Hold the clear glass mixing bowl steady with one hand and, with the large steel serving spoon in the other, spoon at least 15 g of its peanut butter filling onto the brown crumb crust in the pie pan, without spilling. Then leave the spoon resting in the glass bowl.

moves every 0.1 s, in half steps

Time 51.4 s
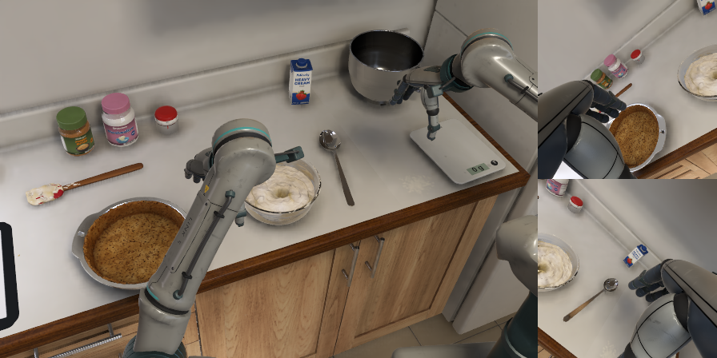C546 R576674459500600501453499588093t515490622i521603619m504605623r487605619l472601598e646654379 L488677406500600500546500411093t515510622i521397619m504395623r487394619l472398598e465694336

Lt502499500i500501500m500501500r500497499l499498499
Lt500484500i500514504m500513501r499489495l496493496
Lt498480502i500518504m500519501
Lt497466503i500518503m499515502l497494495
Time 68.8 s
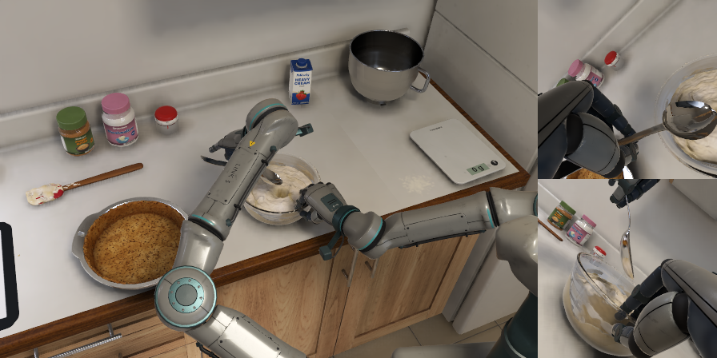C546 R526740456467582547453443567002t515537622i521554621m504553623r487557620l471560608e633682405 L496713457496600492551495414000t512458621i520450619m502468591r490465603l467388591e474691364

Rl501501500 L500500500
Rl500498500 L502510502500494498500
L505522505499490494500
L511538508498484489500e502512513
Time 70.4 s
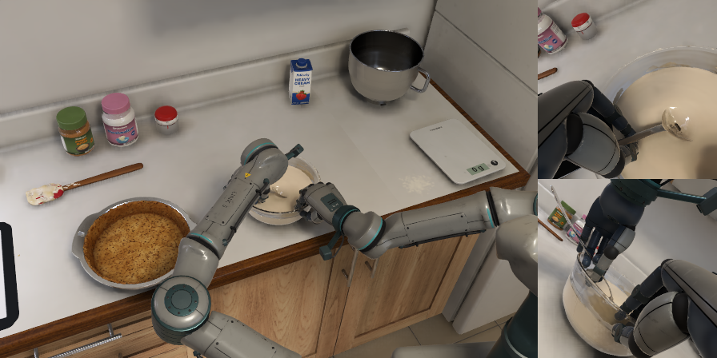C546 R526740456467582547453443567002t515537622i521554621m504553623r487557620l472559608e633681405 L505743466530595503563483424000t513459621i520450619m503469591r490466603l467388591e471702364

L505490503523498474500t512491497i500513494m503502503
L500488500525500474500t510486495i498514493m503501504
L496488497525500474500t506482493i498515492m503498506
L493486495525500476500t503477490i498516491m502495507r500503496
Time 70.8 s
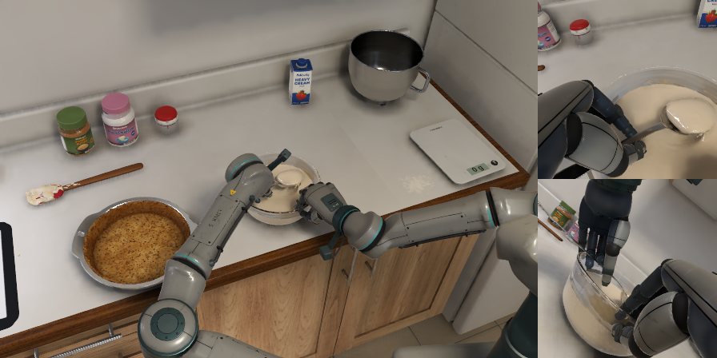C546 R526740456467582547453443567002t515537622i521554621m504553623r487557620l472559608e633681405 L506740467547586519560485422000t521461623i522451619m507472592r490468600l467388591e466706355

L493484493522500480500
L494478491518500483500
L492470490513500486500t491493497i499504498m497497501r500503496
L491464492510500490500t486489494i498507497m497496501r500504495
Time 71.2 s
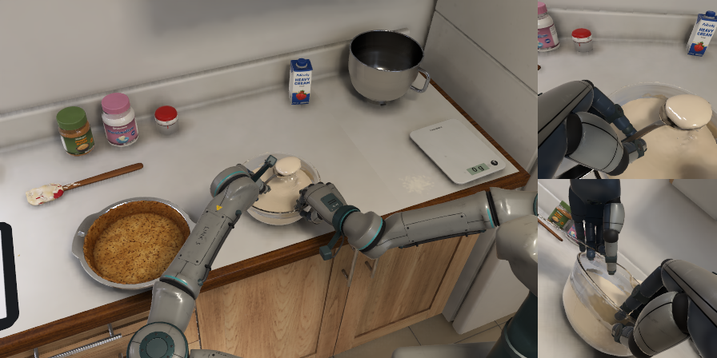C546 R526740456467582547453443567002t515537622i521554621m504553623r487557620l472559608e633681405 L505735465557576530558488420000t521460622i522450619m508471592r490469599l467388591e464709348

L491464492508500491500t483486491i498510495m497494501
L495476495t485482489i499514493m498494504r499504495
L498488498t488479487i500516492m499494507
Lt492477487m501496509
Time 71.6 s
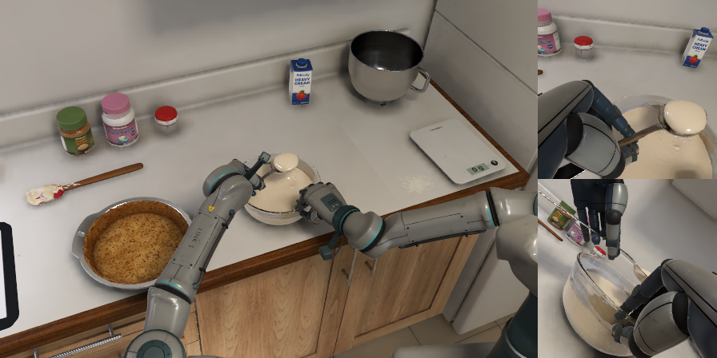C546 R526740456467582547453443567002t515537622i521554621m504553623r487557620l472559608e633681405 L504730464560573533558488419000t511459620i519450619m503468588r489469598l467388591e463709345

Lt503495499i501504498m503501504
Lt510495500i501505497m503502503
Lt512492499i500508496m503503502
Lt510486497i499511495m503501504
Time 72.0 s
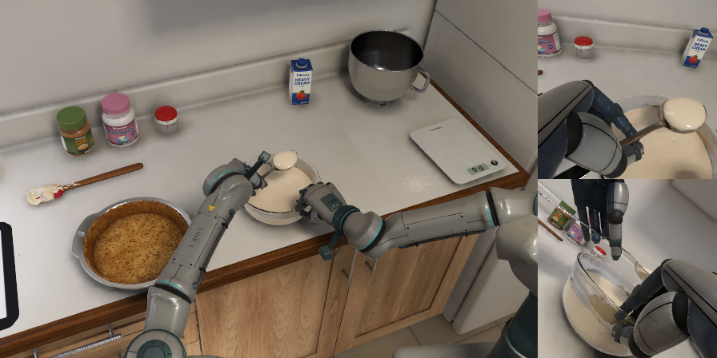C546 R526740456467582547453443567002t515537622i521554621m504553623r487557620l472559608e633681405 L504730464560573533558488419000t519462623i522450618m505471589r489471597l467388591e463709345

Lt506481494m503499505
Lt501477491m501497508
hold
Lt489494495i502506498m496497503
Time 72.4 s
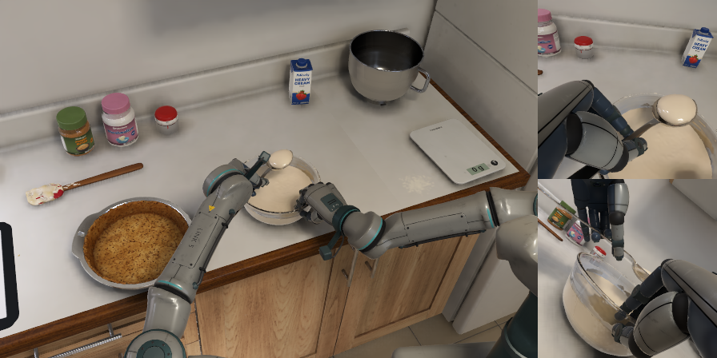C546 R526740456467582547453443567002t515537622i521554621m504553623r487557620l472559608e633681405 L504730464560573533558488419000t522459623i518450619m508471591r489472596l467388591e463709345

Lt485492491i502509496m497495504
Lt483490488i501513494m497492505
Lt486484485i499515492m498492508
Lt489481486i497515491m500491511
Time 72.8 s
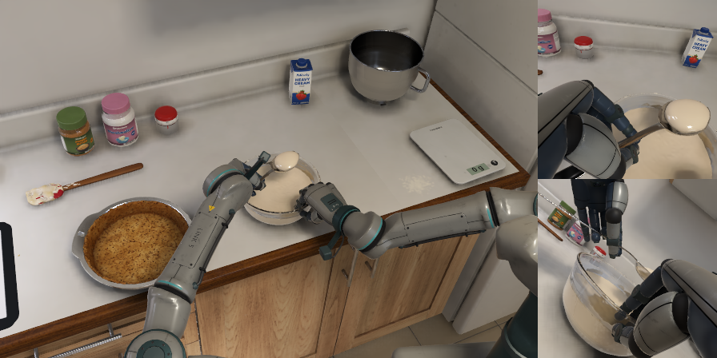C546 R526740456467582547453443567002t515537622i521554621m504553623r487557620l472559608e633681405 L504730464560573533558488419000t512460618i522453618m503470587r489470597l467388591e463709345

Lt493480489i497515491m502491513r500503496
hold
hold
Lt506484493i499498501m504500506
